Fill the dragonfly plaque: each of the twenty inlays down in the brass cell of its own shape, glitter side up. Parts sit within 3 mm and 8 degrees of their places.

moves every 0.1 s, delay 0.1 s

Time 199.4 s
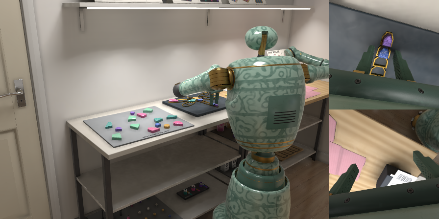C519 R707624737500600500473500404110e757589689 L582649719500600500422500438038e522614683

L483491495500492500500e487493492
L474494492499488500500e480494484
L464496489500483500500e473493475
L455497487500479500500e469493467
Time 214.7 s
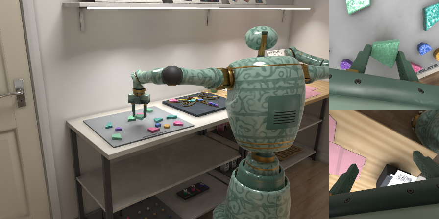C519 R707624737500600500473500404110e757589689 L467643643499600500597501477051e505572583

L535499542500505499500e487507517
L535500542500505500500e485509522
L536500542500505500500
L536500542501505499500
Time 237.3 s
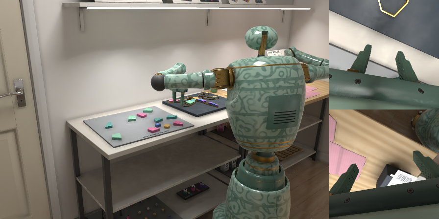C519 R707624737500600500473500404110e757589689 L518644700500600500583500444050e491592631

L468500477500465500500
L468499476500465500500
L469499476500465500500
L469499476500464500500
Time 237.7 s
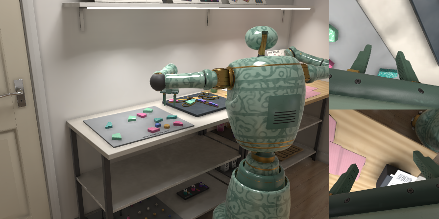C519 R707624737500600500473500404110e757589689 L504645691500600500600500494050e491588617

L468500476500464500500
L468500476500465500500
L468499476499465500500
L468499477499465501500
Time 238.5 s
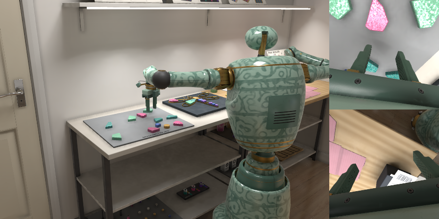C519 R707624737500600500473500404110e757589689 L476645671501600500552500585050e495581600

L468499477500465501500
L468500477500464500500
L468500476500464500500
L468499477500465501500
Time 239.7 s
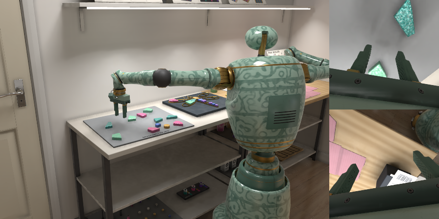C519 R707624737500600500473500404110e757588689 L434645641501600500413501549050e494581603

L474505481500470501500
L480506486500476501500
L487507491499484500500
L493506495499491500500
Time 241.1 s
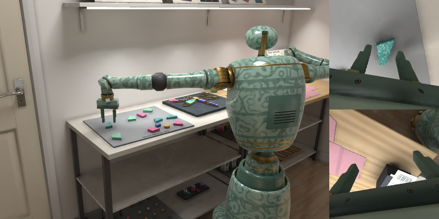C519 R707624737500600500473500404110e757588689 L423651633500600500400500505050e492588613

L500509500
L500504500
hold
hold
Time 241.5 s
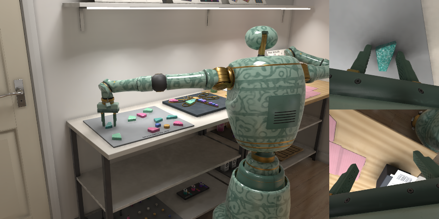C519 R707624737500600500473500404110e757588689 L423655633500600500400500505050e492589614

hold
L501499499500499501481
hold
L500500500
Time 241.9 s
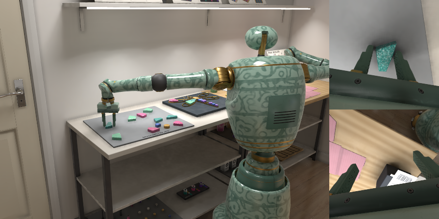C519 R707624737500600500473500404110e757588689 L423655633500600500400500504034e492588613

hold
L500496500
L500490500
L502482502501502500500
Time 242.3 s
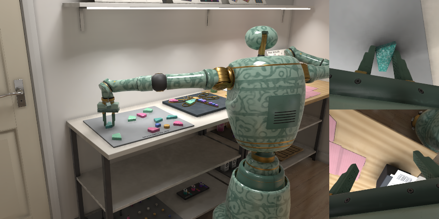C519 R707624737500600500473500404110e757588689 L423653633500600500400500504034e492588613

L506477506500505500500
L513477512500509500500
L520481519500514499500e505491482
L528487526500520499500
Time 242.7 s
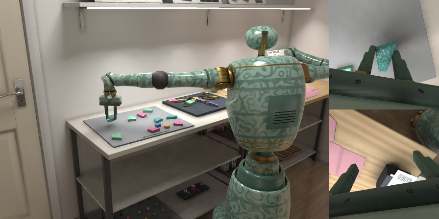C519 R707624737500600500473500404110e757588689 L428644638499600500401499517034e493583606

L534493533500524499500
L539497537500527499500
L540499539501529499500
L540500538501531499500
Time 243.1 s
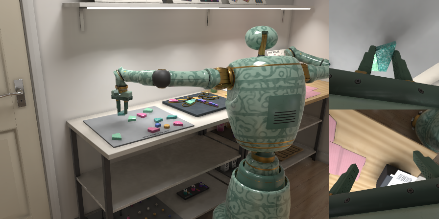C519 R707624737500600500473500404110e757589689 L444642653499600500415499553034e495580601

L539500538500531499500
L539500539500531499500
L539500539500531499500
L539501538500531499500
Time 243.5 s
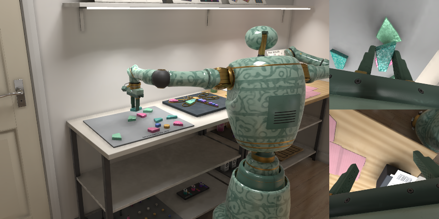C519 R707624737500600500473500404110e757589689 L461642669499600500448500586034e494582605

L539500537500530499500
L539500538500530499500
L539500538500530500500
L539500538501530500500
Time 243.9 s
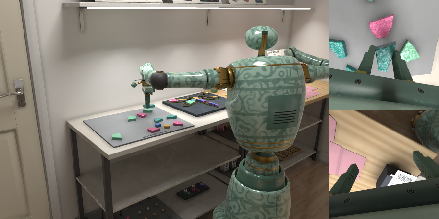C519 R707624737500600500473500404110e757588689 L476642683500600500486500599034e492585611

L539500537501530499500
L538500537500530499500e498512535
L538500538500531500500
L538499538500530500500
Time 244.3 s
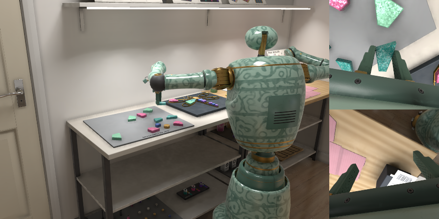C519 R707624737500600500473500404110e757589689 L494642702500600500537500593034e491592629

L539500537500530500500
L538499537500530500500
L538499537500530500500
L539500537501530499500
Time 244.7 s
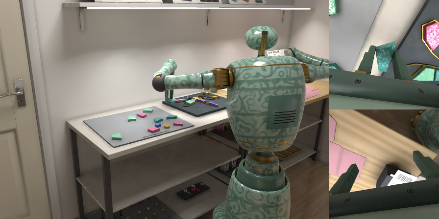C519 R707624737500600500473500404110e757589689 L509642716500600499570501571034e493596643

L539500537501530499500
L538500537501530500500
L538500538500530500500
L539499538500530500500
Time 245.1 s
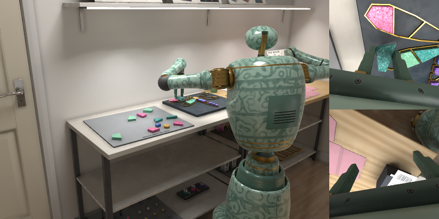C519 R707624737500600500473500404110e757589689 L528642734500600499596500528034e504601667

L539499537501530500500
L538500537501530500500
L538500537501530500500e540508537
L538500538501530500500e544507536
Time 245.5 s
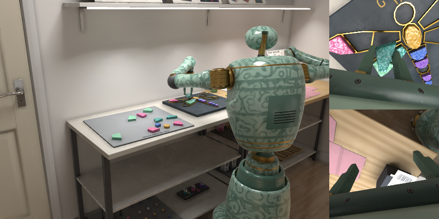C519 R707624737500600500473500404110e757588689 L545642750500600499598500482034e520603684

L538501538501530500500e548504533
L535502535501528500500
L531503530502525500500
L523505523502520500500
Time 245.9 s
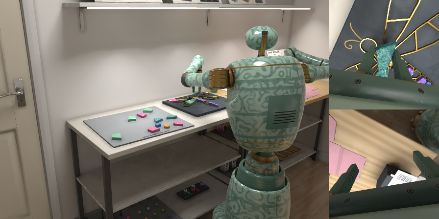C519 R707624737500600500473500404110e757589689 L559643764500600499585499447034e536604695

L515506515501514500500
L507506508501508500500
L502504503
hold
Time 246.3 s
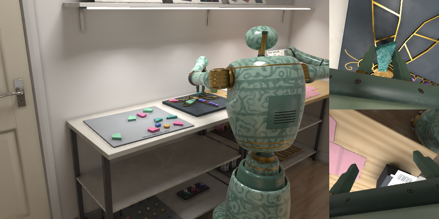C519 R707624737500600500473500404110e757589689 L565645769500600500573500432034e547603700

L499500500500500500500
hold
hold
hold
L500504499
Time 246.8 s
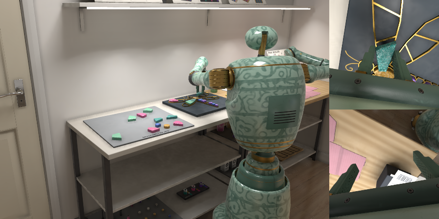C519 R707624737500600500473500404110e757589689 L565646770500600500573500432034e548603700

L501509499
L500511499
L500509500
L500506500
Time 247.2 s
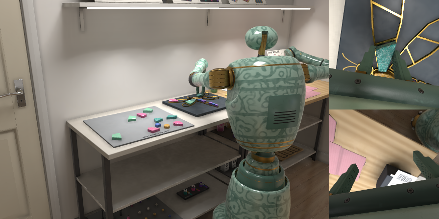C519 R707624737500600500473500404110e757589689 L565650770500600500573500432034e548605699

L501504499
L500502499
hold
hold
hold
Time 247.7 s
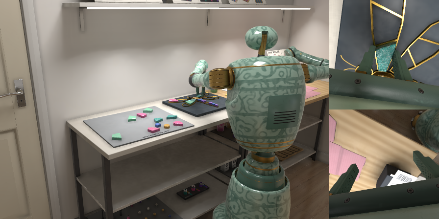C519 R707624737500600500473500404110e757589689 L565651769500600500573500432034e548605699

L500500500500499500515
hold
L500500499500500500500
hold
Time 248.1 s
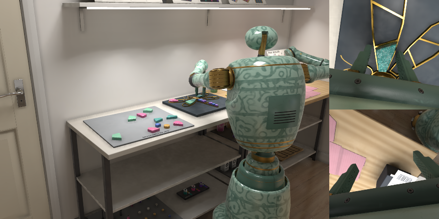C519 R707624737500600500473500404110e757589689 L565651770500600500574500432049e548605699

L500495499
L500488500
L499483497500501500500
L496482492500502500500
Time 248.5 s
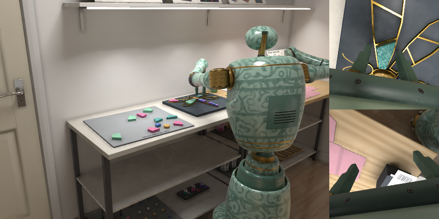C519 R707624737500600500473500404110e757589689 L565647769500600500573500432049e547604699

L490485485500504500500
L484489476500505500500
L478493466500507500500
L474496457499508500500
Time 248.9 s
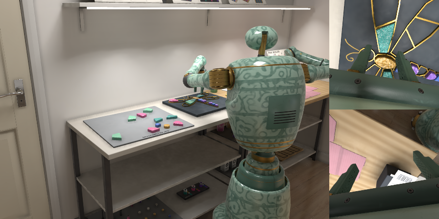C519 R707624737500600500473500404110e757589689 L559642760500600501568501427049e534606693

L471498452499508500500
L470499451499508500500
L470500451499508500500
L470500451498508500500
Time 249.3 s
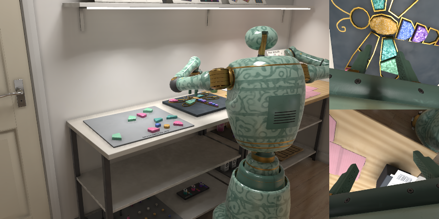C519 R707624737500600500473500404110e757589689 L546642740499600501559502419049e514608677

L470500451498508499500e468502456
L470500452499508499500
L470500452499508500500
L470499452499508500500
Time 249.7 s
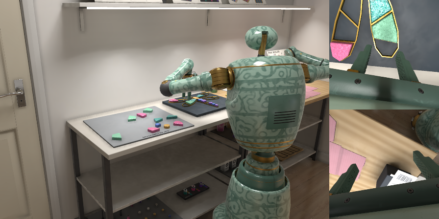C519 R707624737500600500473500404110e757588689 L533642719500600501549501413049e501608657

L470500451499509500500
L470500452499509500500
L470500452499508500500
L470500451499508500500
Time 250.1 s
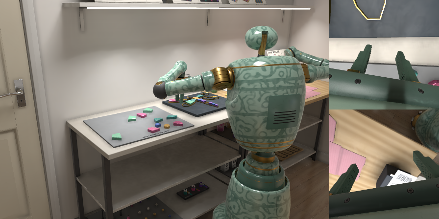C519 R707624737500600500473500404110e757588689 L522642702500600501539501408049e494605640

L470500451499508500500
L470499452499508500500
L472498457500508500500
L476498462500509500500
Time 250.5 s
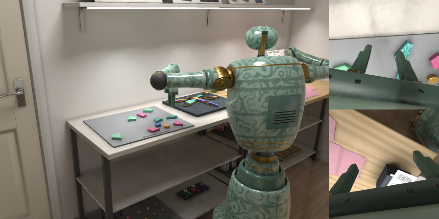C519 R707624737500600500473500404110e757588689 L507642679500600500526500403049e493578609

L481498471500507500500
L488499480500505500500
L493500489500504500500
hold
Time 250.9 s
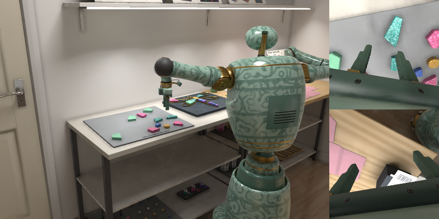C519 R707624737500600500473500404110e757589689 L501642670500600501518500402049e498566600

hold
hold
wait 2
L501500500
hold
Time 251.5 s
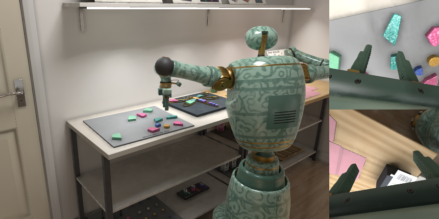C519 R707624737500600500473500404110e757589689 L501642670500600500517500402049e498566600

hold
hold
B502496503
B506485512
B510474521
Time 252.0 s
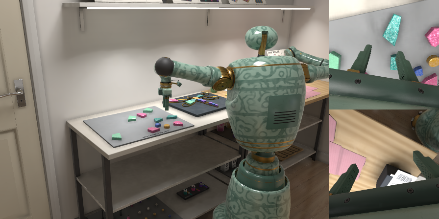C519 R707624738500600500474500403110e758588693 L501642670500600500518500402049e500566600

B512471523
B509479516
hold
hold
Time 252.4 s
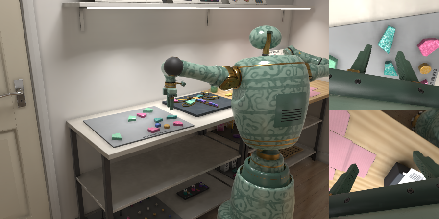C519 R710625749500600499479499402110e762589704 L508642670500600500523500403049e509566600

hold
hold
hold
hold
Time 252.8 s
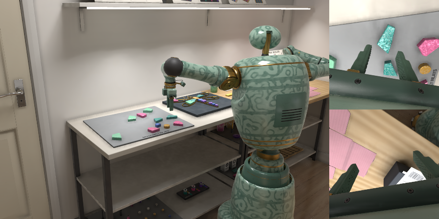C519 R709624749500600500479500402110e762589704 L508642669500600500523500403049e509566599

hold
L500508499
L499517498
L499524498
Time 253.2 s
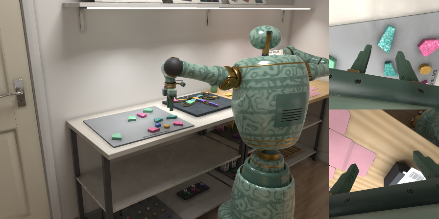C519 R709624748500600500479500402110e762589704 L507645669500600500523500403049e508567600

L500526499
L500520500
L500512500
hold
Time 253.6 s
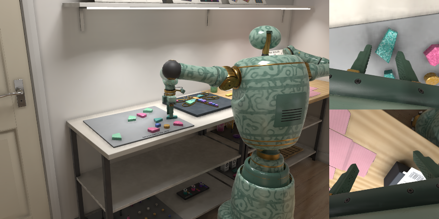C519 R709624749500600500479500402110e762589704 L507654669500600500523500403049e507570602

L500501499
hold
hold
L500499500500500500481
hold
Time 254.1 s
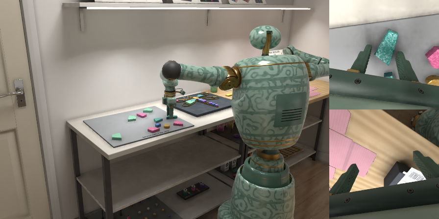C519 R709624748500600500479500402110e762589704 L507655668500600500523500403049e506571602

hold
hold
L500499500
L500493500
L500486500
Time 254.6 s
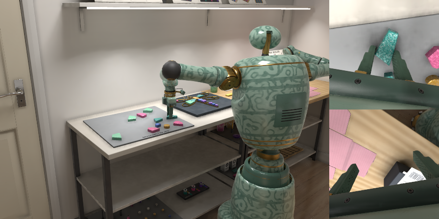C519 R709624748500600500479500402110e762589704 L507655669500600500523500403034e507570602

L502479504500499500500
L505477510
L508479520500498500500
L511484529500497500500
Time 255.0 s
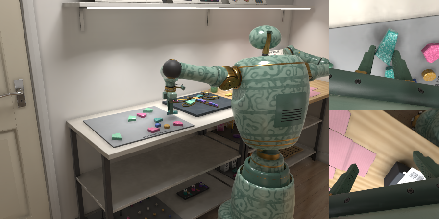C519 R709624748500600500479500402110e762588704 L508646672500600500524500403034e506571603

L513490538500497500500
L516495543500496499500e486572542
L517499546500496499500
L517499549500497501500
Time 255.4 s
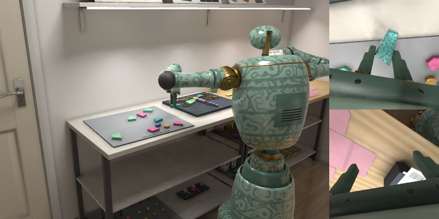C519 R709624748500600500479500402110e762589704 L514642686501600500529499404034e501590614

L518500548500497501500
L518499548501496501500
L518500547501496500500
L517500547501496500500
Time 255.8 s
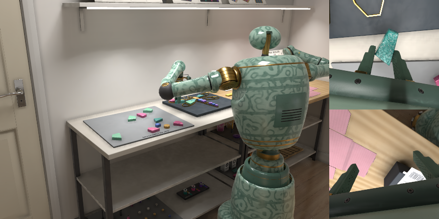C519 R709624748500600500479500402110e762589704 L523642709500600500535500406034e504608645

L517500546501496500500
L518500546501496500500
L518501546500497501500
L517502546500497501500
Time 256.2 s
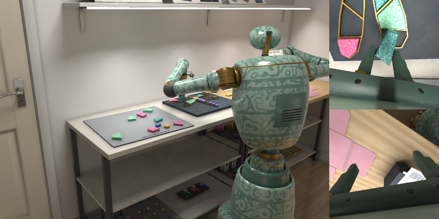C519 R709624748500600500479500402110e762589704 L531642730501600500540499408034e512609666

L514504541501496500500
L512505534501496500500
L508505523501497500500
L505505514501498500500
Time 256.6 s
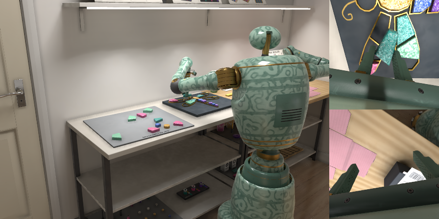C519 R709624749500600500479500402110e762589704 L537643746500600499544499410034e522609679

L501505506
hold
L499501499
hold
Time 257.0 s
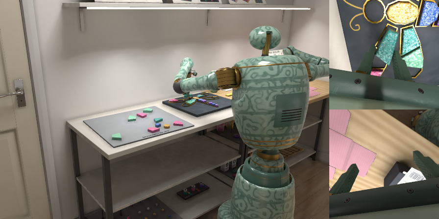C519 R709624749500600500479500402110e762589704 L538645749500600500545500411034e523610680

hold
hold
L500504499
L500509499
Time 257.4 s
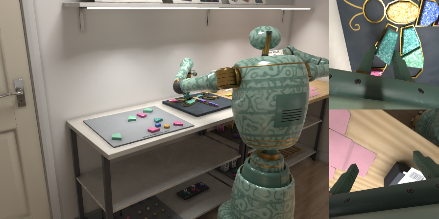C519 R709624749500600500479500402110e762589704 L538645749500600500545500411034e523611680

L501513500
L501514500
L500511499
L500507499
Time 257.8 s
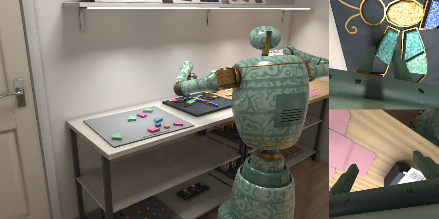C519 R709624749500600500479500402110e762589704 L538651749500600500545500411034e524614679

hold
hold
hold
L500500500500500500511
hold
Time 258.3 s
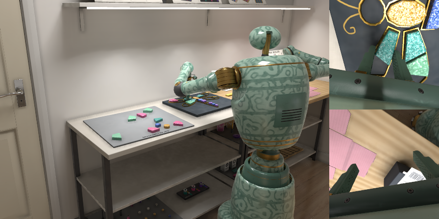C519 R709624749500600500479500402110e762589704 L538652749500600500545500411044e524615679

hold
L500500499
L500495499
L500488499
L498484498500499500500
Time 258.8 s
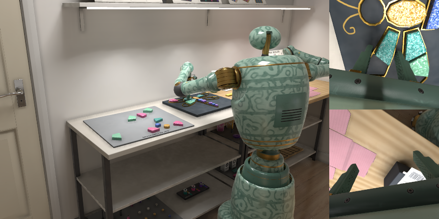C519 R709624749500600500479500402110e762589704 L538651749500600500545500411045e524615679

L494487494500497500500
L488491487500494500500
L482493480500492500500
L475495472500490500500
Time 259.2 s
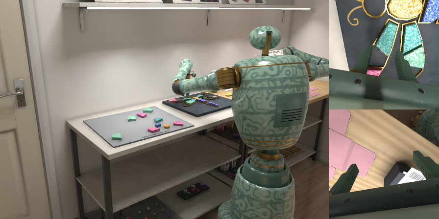C519 R709624749500600500479500402110e762589704 L535646746500600500549500413045e521611677

L468497466500489500500
L464498462499488500500
L464499462499487500500
L464500462500488500500
